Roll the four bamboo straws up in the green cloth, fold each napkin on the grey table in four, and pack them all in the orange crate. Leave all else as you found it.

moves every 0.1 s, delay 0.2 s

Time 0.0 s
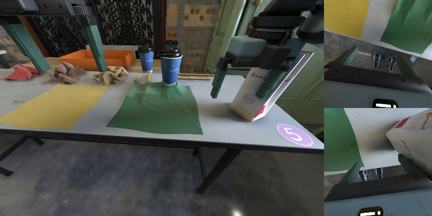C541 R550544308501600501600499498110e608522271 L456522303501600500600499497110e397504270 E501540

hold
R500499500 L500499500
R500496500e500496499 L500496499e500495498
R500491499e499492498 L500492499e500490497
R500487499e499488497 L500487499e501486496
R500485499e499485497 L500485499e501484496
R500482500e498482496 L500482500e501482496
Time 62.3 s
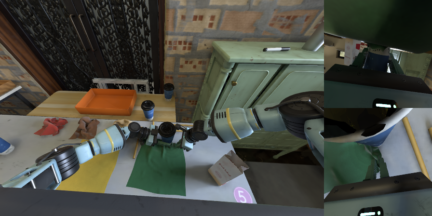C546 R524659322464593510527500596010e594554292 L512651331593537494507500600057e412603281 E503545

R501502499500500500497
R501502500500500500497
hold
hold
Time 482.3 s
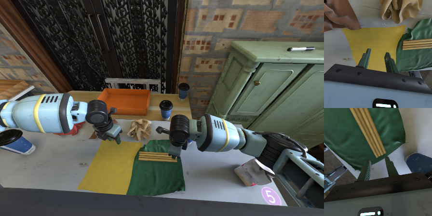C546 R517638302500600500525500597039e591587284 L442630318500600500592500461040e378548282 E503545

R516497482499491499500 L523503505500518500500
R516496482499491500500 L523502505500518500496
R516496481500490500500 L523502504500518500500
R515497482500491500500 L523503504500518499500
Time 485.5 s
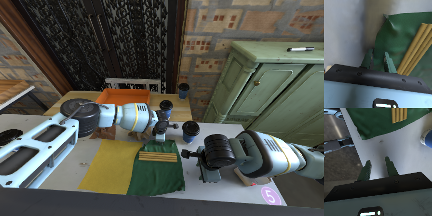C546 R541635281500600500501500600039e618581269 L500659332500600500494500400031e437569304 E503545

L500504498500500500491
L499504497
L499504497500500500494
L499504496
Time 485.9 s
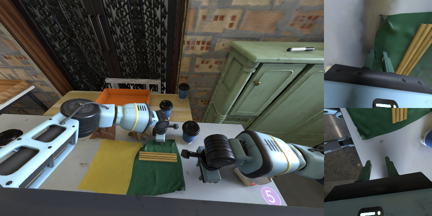C546 R541635281500600500501500600039e618581269 L500659331500600500494500400022e437569304 E503545

L499504497501500500496
L499504497
L499504497500500500497
L499504496
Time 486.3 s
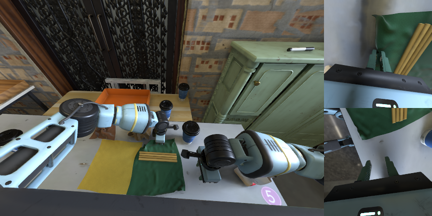C546 R541635281500600500501500600039e618581269 L500659330500600500494501400012e436569304 E503545

L499504496500500500497
L499504496
L499504497
L499504496
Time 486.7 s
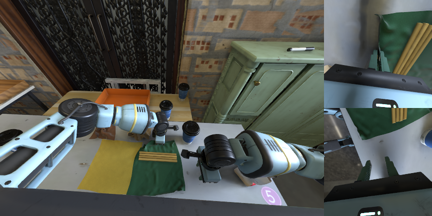C546 R541635281500600500501500600039e618581269 L500659329501600501494501400006e435569304 E503545

L499504496
hold
L499503498
L499500497
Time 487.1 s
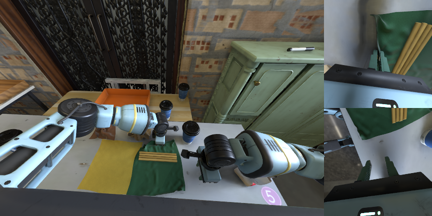C546 R541635281500600500501500600039e618581269 L500659328501600501494501400006e435568304 E503545

L499495496
L500491497
L500490498
hold
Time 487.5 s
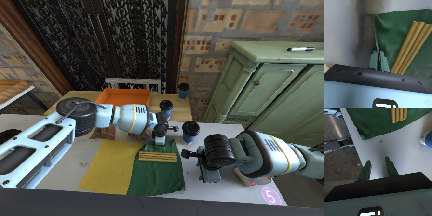C546 R541634281500600500501500600039e618581269 L499657327500600500494501400006e434568304 E503545

L500498499
Le503497501
L500500500
hold
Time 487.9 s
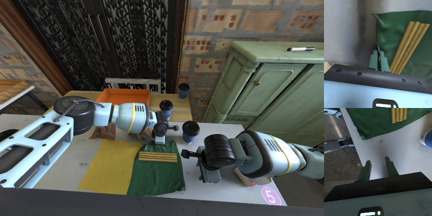C546 R541634281500600500501500600039e618581269 L499655326500600500494500400006e433566304 E503545

hold
hold
hold
L500491496504499500500
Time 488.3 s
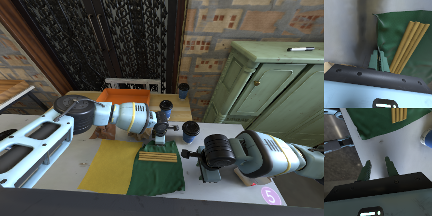C546 R541635281500600500501500600039e618581269 L499655327500600501494501400006e434566305 E503545

L500483492509499500500
L500483490510500499500
L499488489509500499500
L499490490508500500500
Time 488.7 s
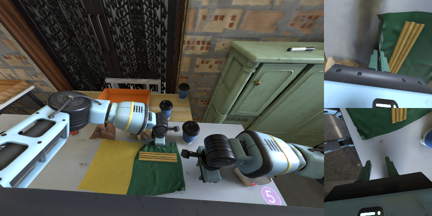C546 R541635281500600500501500600039e618581269 L499651324501600509495509401006e432562305 E503545

L500490490508500500500
L501492489508500500500
L500495487508500500500e502494501
L500496486509500499500e503495501
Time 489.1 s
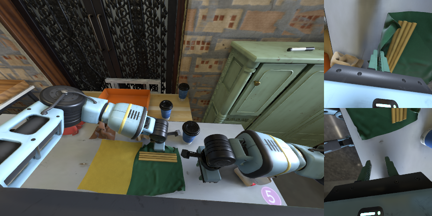C546 R541635281500600500501500600039e618581269 L499646320501598522495522403006e430558306 E503545

L500497486509500499500
L499501485509500500500
L499504484509500500500
L499505484509500500500
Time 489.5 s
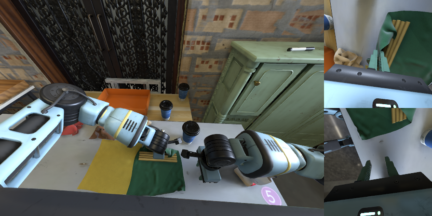C546 R541635281500600500501500600039e618581269 L499645314502594535495535406006e431556306 E503545

L500505485509500499500
L500507486508500499500
L499508488507500500500
L499509489507500500500
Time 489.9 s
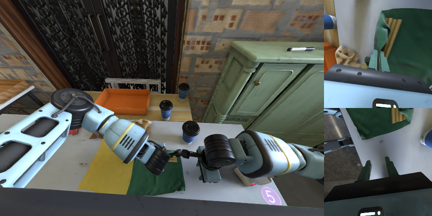C546 R541635281500600500501500600039e618581269 L498647307503588547495547412006e434560306 E503545

L499509489506500500500e511512498
L500510490505500500500e510510498
L500509493
L500505496502500500500
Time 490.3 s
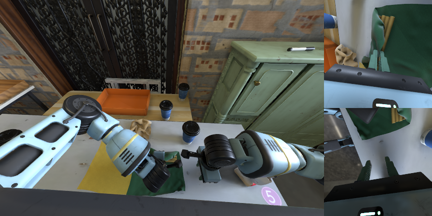C546 R541634280500600500501500600039e618581269 L498651302503583555495556417006e438566305 E503545

hold
L500500500
hold
hold
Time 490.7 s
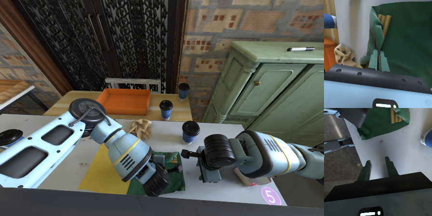C546 R541635281500600500501500600039e618581269 L498653301503582558495558419006e440569304 E503545

hold
hold
hold
hold
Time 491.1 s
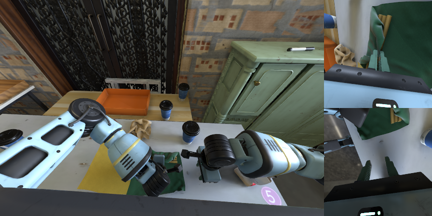C546 R541635281500600500501500600039e618581269 L498653301503582558495558418006e440569304 E503545

hold
hold
hold
hold
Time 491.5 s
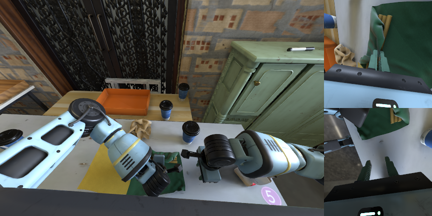C546 R541635281500600500501500600039e618581269 L498653301503582558495558418006e440569304 E503545

hold
hold
hold
hold
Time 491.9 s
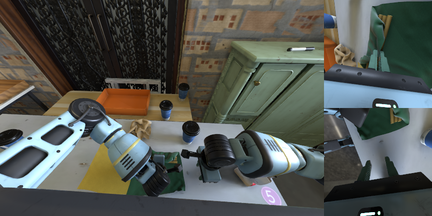C546 R541635281500600500501500600039e618581269 L498653301503582558495558418006e440569304 E503545

hold
hold
L500501498
L499503497
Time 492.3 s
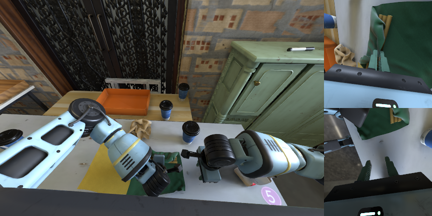C546 R541635281500600500501500600039e618581269 L498653301503582558495558418006e440569304 E503545

L499504496
L499504495
L499504495
L499503496
